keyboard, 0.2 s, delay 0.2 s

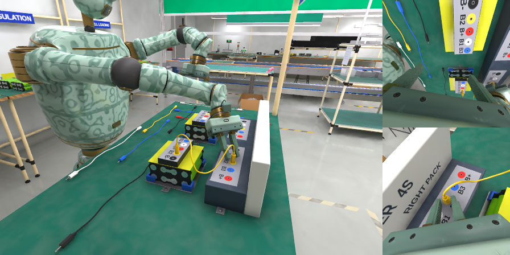R 133 338 548, 23 76 -61, -93 0 -36, 23. L -2 220 845, -23 93 -28, 79 1 -61, 110. Base. Camera 431, 1 41 91, 100 -1 0

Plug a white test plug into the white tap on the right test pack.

R> a4 r19 w31
